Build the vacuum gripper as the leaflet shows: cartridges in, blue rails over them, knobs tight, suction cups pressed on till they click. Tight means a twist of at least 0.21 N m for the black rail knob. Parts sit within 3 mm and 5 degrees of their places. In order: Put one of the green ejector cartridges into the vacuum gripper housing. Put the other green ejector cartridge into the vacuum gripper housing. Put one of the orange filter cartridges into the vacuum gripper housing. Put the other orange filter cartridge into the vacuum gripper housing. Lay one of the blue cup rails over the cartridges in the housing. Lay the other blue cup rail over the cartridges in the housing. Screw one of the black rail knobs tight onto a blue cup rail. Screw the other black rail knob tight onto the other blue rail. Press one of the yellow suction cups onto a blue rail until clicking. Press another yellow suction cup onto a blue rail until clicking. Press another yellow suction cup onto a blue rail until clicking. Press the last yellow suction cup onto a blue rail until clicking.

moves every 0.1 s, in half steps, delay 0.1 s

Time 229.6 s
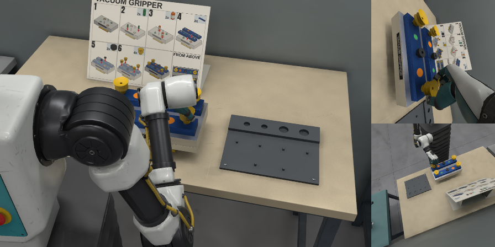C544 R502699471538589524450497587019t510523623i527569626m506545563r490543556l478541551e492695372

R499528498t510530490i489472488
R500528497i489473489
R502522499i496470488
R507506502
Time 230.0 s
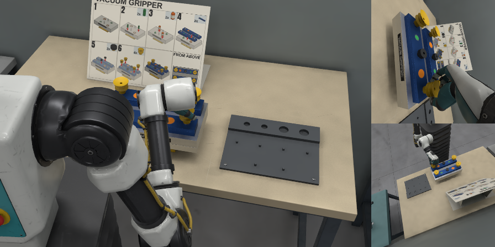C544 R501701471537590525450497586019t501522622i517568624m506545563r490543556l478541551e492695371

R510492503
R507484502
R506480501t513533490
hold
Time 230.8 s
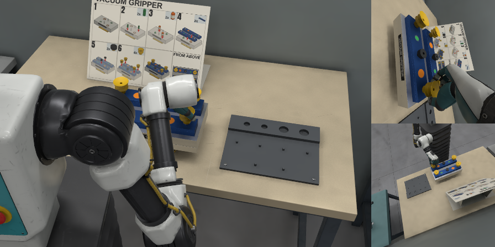C544 R501700471536591523449499586021t507521623i518569625m506545563r490543556l478541551e494694372

Rt506533489
R499496498
hold
R497498500500500500500
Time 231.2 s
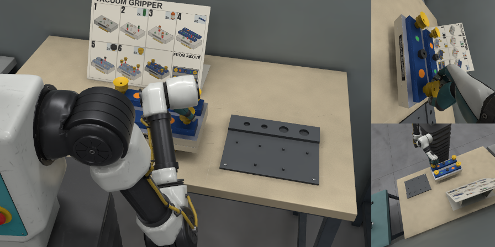C544 R501700471535591523449498586020t505521623i516569625m506545563r490543556l478541551e494694372

hold
Rt507532490i504468487
R498496501
hold
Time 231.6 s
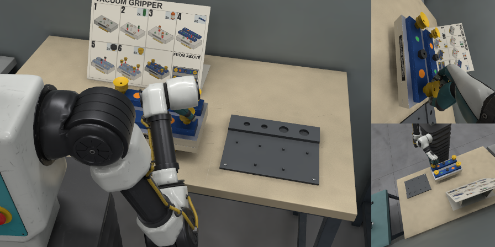C544 R501700470535591523449498586020t505521623i517569625m506545563r490543556l478541551e494694371

R498494501500502497500t503517496i501483495
R502486503501502494500t499500500i499500500
R504484505501502494500t500498500i500502500
Rt500497500i500504500
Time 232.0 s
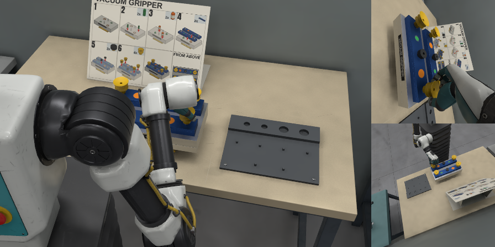C544 R502699471537590523450498586024t506519623i517571625m506545563r490543556l478541551e493694373

R500492500t502491500i500510500m500499503r500499502l500499501
Rt506489500i499513500m500499506r500500504l500499504
Rt508493501i499508500m500498507r500499504l500499503
Rt506499501m500500506l501499505
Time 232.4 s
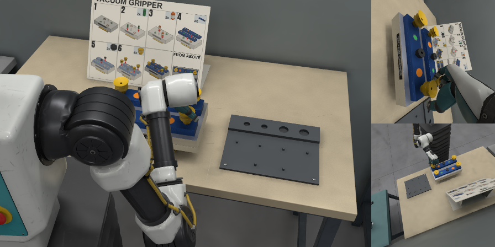C544 R502698471537590523450498586039t511509624i516583625m506543569r490542560l478540554e493694373

Ri499500500m500500505r500497504l501499504
Rr500498504l501499504
Rt501501500
R498498501m500500501r500500502
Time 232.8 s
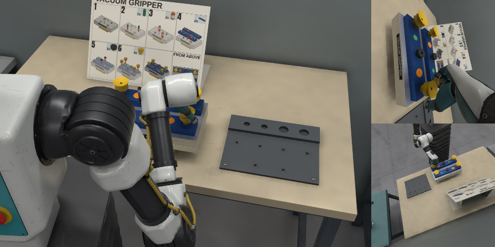C544 R502698471537590523450498586038t514510624i515583625m506543574r490540564l479539559e493694373

R498500501r500500502l500500501
hold
R497488500
R497466500
R496438501
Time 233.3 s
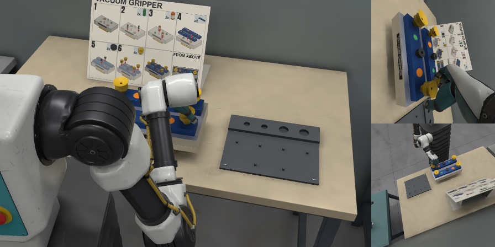C544 R502697471537590523450498586037t515511624i515583625m506543574r490540566l478539560e494694374

R496418501
R496404501
R496396501
R496400501
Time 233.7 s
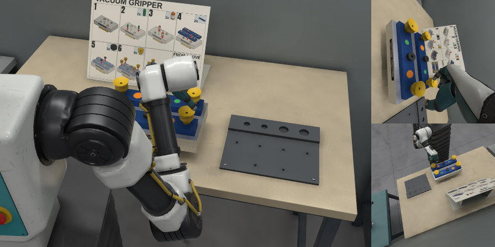C544 R502682471537590523450498586037t515511624i515583625m506543574r490540566l478539560e499691385

R494416499
R496444498
R496472498
R497490500
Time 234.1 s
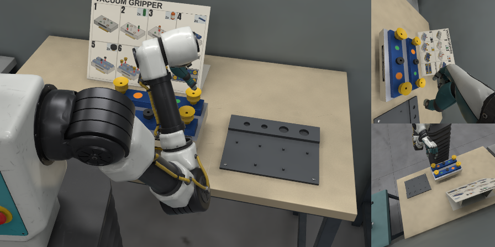C544 R502668471537590523450498586037t515511624i515583625m506543574r490540566l478539560e502687394

hold
hold
hold
hold
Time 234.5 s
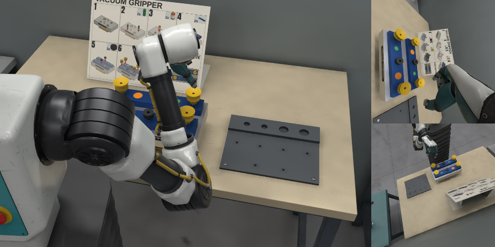C544 R502667471537590523450498586037t515511624i515583625m506543574r490540566l478539560e502687395

hold
hold
hold
hold
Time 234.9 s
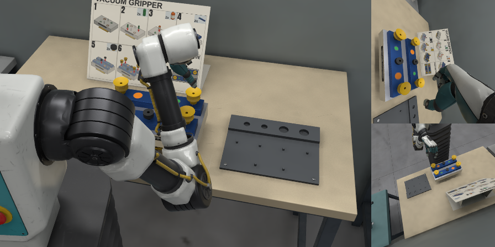C544 R502667471537590523450498586037t515511624i515583625m506543574r490540566l478539560e502687395

hold
hold
hold
hold
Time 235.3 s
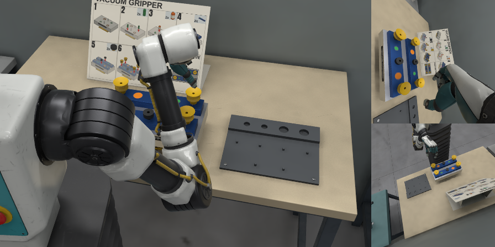C544 R502667471537590523450498586037t515511624i515583625m506543574r490540566l478539560e502687395

done
